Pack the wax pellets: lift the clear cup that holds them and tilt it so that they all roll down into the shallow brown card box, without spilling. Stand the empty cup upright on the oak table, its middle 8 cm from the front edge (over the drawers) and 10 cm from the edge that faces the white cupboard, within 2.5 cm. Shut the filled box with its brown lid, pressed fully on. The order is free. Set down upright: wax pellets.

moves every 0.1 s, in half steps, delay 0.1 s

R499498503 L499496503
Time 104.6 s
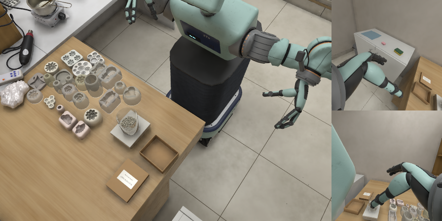C562 R485662422521563425429458444081t513490603i518589604m503590605e451653529 L579677345420559491474479594081t513510603i518411604m503411605e661695391

Rt500499500i500502500
Rt500493497i500508496m500505498
Rt500486493i500511494m500512494
Rt499483489i500517489m500516489
Rt500485488i500517487m500516488
Ri500513489m500511491
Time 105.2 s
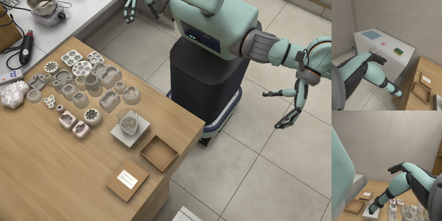C562 R485662421521563425429458444081t512478598i518597601m503599600e451653529 L579677345420559491474478594081t513510603i518411604m503411605e661695391

Ri500507493
Ri500503496m500503498
hold
R499496503
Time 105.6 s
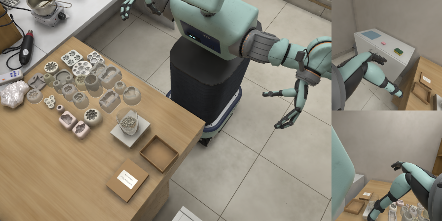C562 R485662421521563425429458444081t512469589i518610590m503610591e451653529 L579677345420559491474478594081t513510603i518411604m503411605e661695391

R489492502498502497500
R473484499493504490500e485516503
R453480496490506485500e476526504
R435478494486506480500e466536504
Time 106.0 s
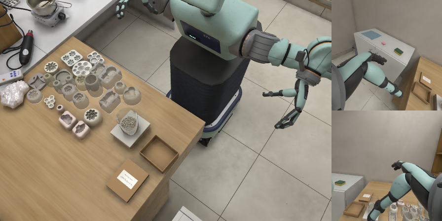C562 R481660421523560423426460447081t513469589i518610590m503611591e449655529 L579677345420559491474478594081t513510603i518411604m503411605e661695391

R420480489486508476500e458546499
R412490485486508473500e453552491
R407506474488506472500e449558482
R409520463490506471500
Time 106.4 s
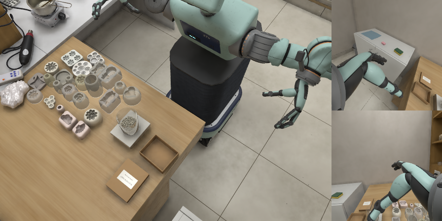C562 R463657417530547417417470453081t513469589i518610589m503611591e440665529 L579677345420559491474479594081t513510603i518411604m503411605e661695391

R418538452494504470500e449558457 L501498502
R435556440499500474500e450556445
R456570428504496478500e452550433
R476580422508494483500e458544424
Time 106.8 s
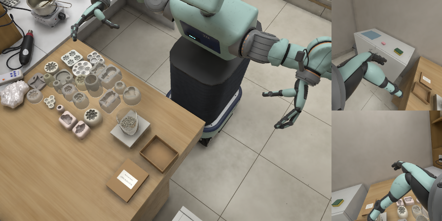C562 R447667405539537416412487454081t513469589i518610589m503611591e429678520 L579677345420559491474479594081t513510603i518411604m503411605e661695391

R496584423510492490500e466538422
R512584429511492495500e474528423
R522576437513492498500e482516428
R527566450513492501500e489510437
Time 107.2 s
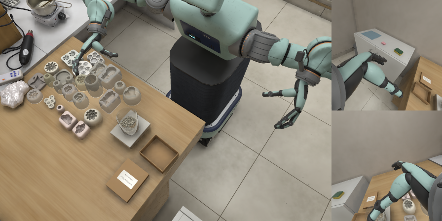C562 R447686388547541422415498448081t512469589i518610589m503611591e421685504 L579677345420559491474479594081t513510603i518411604m503411605e661695392

R523552463509492503500e493508451
R517536476507494503500e496504466
R510520490e498504479
Re500500490
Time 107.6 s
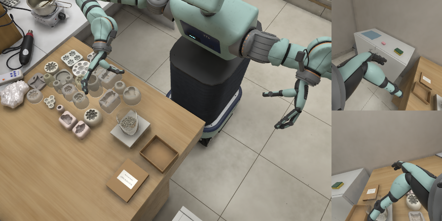C562 R452697380550547427418500443081t512469589i518610589m503611591e420687493 L579677345420559491474479594081t513510603i518411604m503411605e661695392

R501498502
hold
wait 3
R501496504
R501494504
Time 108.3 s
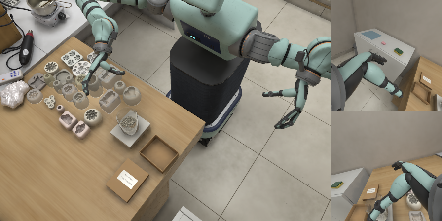C562 R452697380550547427418500443081t512469589i518610589m503611591e419687492 L579677345420559491474478594081t513510603i518411604m503411605e661695391

hold
R499496503
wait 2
R501504502
R503514501
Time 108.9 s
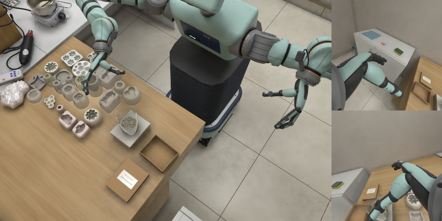C562 R452697380550547427418500443081t512469589i518610589m503611591e420686493 L579677345420559491474478594081t513510603i518411604m503411605e661695391

R503534498
R505554497
R508566494
R507574493501498502500
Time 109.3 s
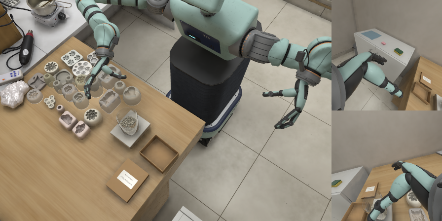C562 R452704379550547427418500443081t513469589i518610589m503611591e419691492 L579677345420559491474478594081t513510603i518411604m503411605e661695391

R507574493
R508568494
R507554495
R503536498e502524492
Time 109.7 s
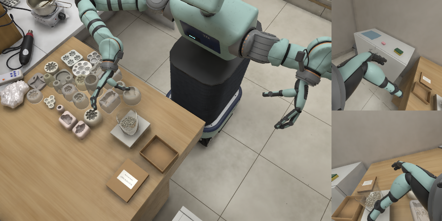C562 R454721377550547428418500443081t512469589i518610589m503611591e418702489 L579677345420559491474478594081t513510603i518411604m503411605e661695391

R503520501
hold
hold
R500496500i500500501m500499501
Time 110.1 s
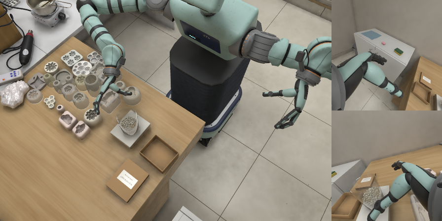C562 R455727377550547428418500443081t512469589i518610589m503611591e419705488 L579677345420559491474478594081t513510603i518411604m503411605e661695392

R504502495t500506505i500494505m500493505
R512508489t500511509i500488509m500487509
R523514477t500511509i500487509m500487509
R531522467499502498500t500508506i500488508m500488508
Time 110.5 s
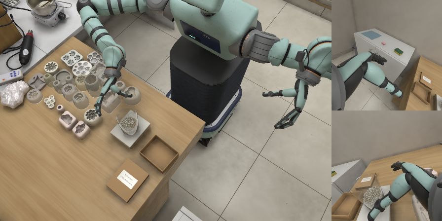C562 R456728375550548428418500443081t512473593i518605594m503605595e419707486 L579677345420559491474479594081t513510603i518411604m503411605e661695392

R531524464t500505503i500490506m500495503
R531522467i500496503m500495503
R525518473t500505502i500496502m500496502e516544463
R518514480t500506503i500498501e514538471
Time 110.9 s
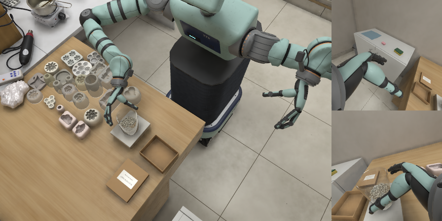C562 R462733367550547427418500443081t512482599i518593602m503595602e421715476 L579677345420559491474478594081t513510603i518411604m503411605e661695392

R513508487t500501500i500495502m500497501e511522480
R507502493t500496498i500499501m500499501
Rt500502501
R501498502t500508503i500497501m500498501
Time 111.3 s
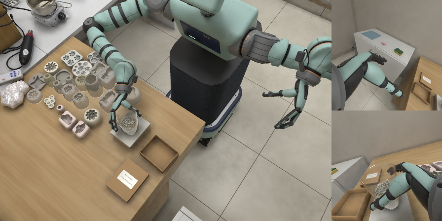C562 R465736363550547427418500443081t512485601i518589604m503591604e424721471 L579677345420559491474478594081t513510603i518411604m503411605e661695392

Rt500502501i501500500m500500499
Rt500504502i500496501m500495500
Rt500506502i500492501m500490500
Rt500509502i500491501m500490501
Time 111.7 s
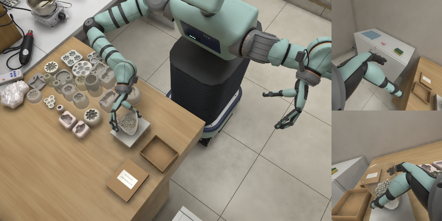C562 R465736363550547427418500443081t512488602i518589604m503590604e424721471 L579677345420559491474478594081t513510603i518411604m503411605e661695392

Rt500510502i500493501m500488501
Rt500498499i500499500m500494500
Rt500493498i500501500m500499500
Rt501512502i500493501m500498500
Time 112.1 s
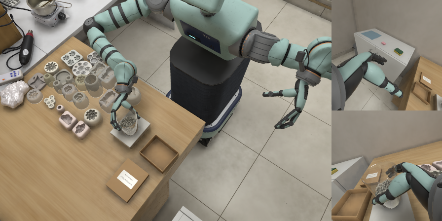C562 R465736363550547427418500443072t512495604i518581605m503579605e424721471 L579677345420559491474478594081t513510603i518411604m503411605e661695392

Rt501524502i500487501m500495500
Rt501532501i499482500m500492499
Rt501527500i499482500m500490499
Rm500489499
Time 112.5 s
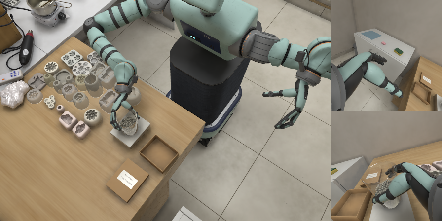C562 R465736363550547427418500443068t513498605i518579605m503579605e424721471 L579677345420559491474478594081t513510603i518411604m503411605e661695392

hold
R499492503
R499486503
R499478503
R499468503
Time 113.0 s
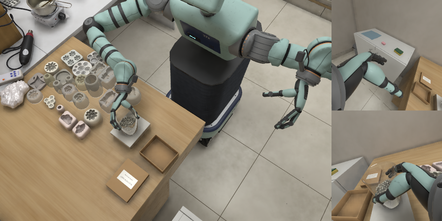C562 R465735363550547427418500443067t512498605i517579605m503578605e424720471 L579677345420559491474478594081t513510603i518411604m503411605e661695392

R501466502
R501474502
R499482503
R499490503
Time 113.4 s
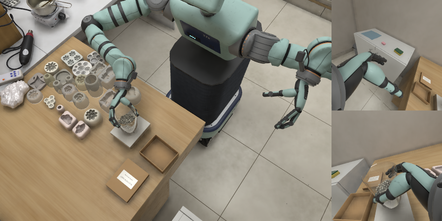C562 R465729363550547427418500443067t512498605i517579605m503578605e423717470 L579677345420559491474478594081t513510603i518411604m503411605e661695392

hold
hold
Re503512498
Rt500525500i500482500e512542499
Re521566498
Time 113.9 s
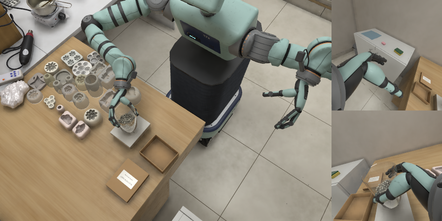C562 R465729363550547427418500443067t512498605i517579605m503578605e423717470 L579677345420559491474478594081t513510603i518411604m503411605e661695392

Re527576496
Re532572493
R502496499501500504500
R505494497503500512500
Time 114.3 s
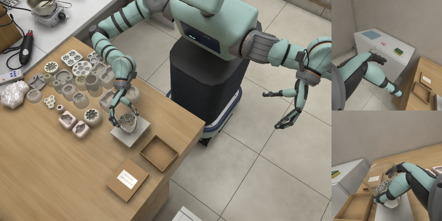C562 R465729363550547428418500443067t511498604i518578605m503578605e428732470 L579677345420559491474478594081t513510603i518411604m503411605e661695391

R510494490509500520500
R514496485514500527500
R515496483514500531500
R515496483515500533500
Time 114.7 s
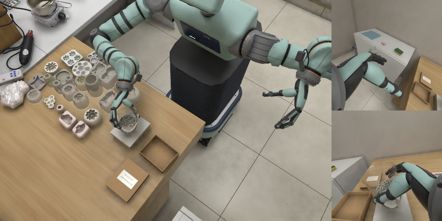C562 R467729361543558431418492443067t511498604i518578605m503578605e429730464 L579677345420559491474479594081t513510603i518411604m503411605e661695391

R516496484515500533500
R516496484515500533500
R514498485516500535500
R514498485516500535500
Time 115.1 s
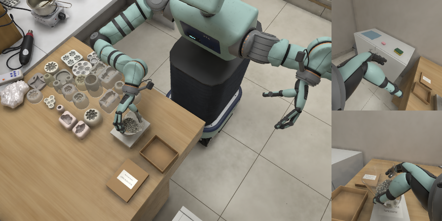C562 R470730357526575439422479441067t511498604i518578605m503578605e432725453 L579677345420559491474478594081t513510603i518411604m503411605e661695391

R514500485515500533500t502524500
R514502488515500533500
R514504488516500535500
R512504489515500536500
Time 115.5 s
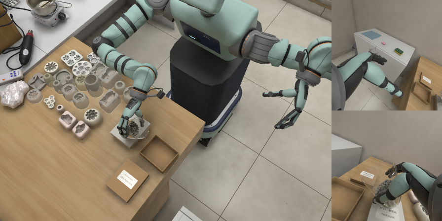C562 R472731353505586449429467438067t512498604i518578605m503578605e437720444 L579678345420559491474478594081t513510603i518411604m503411605e661695391

R512506492514500534500e527482465
R510508493515500533500e526484468
R510508493515500533500e529488471
R509510496515500533500e528492474
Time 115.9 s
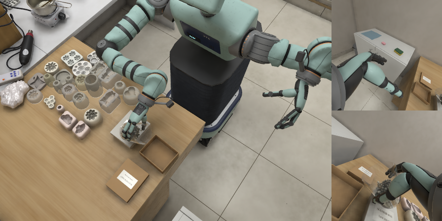C562 R474733351481590460439457433067t512498604i518578605m503578605e443717436 L579677345420559491474478594081t513510603i518411604m503411605e661695391

R509512499514500531500e526494475
R509512499515500529500t501529499m500491499
R511512498514500527500
R511510498512500528500
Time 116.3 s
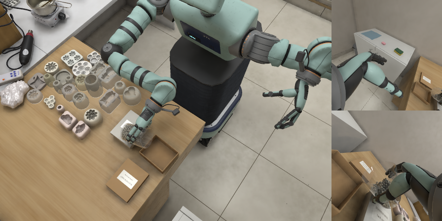C562 R475737350460587470450452428067t513498604i518578605m503578605e449716431 L579678345420559491474478594081t513510603i518411604m503411605e661695391

R511506498511500527500 L501496504
R511502498510500522500
R509498499511500519500
R509496499510500518500e520488486
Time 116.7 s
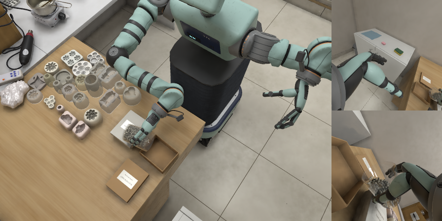C562 R477739349444579477460450423067t513498604i518578605m503578605e454716427 L579677345420559491474478594081t513510603i518411604m503411605e661695391

R511494498507500517500
R509492499507500517500
R509492499507500514500
R511492498506500515500
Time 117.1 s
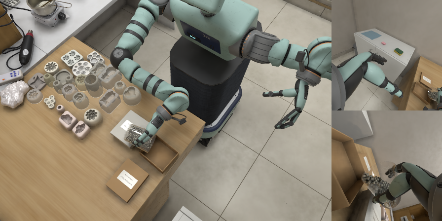C562 R478738348433572483467450420067t513498604i518578605m503578605e459715424 L579678345420559491474478594081t513510603i518411604m503411605e661695392

R514492495505500514500
R513492494506500513500
R514494493506500513500
R514494493505500511500
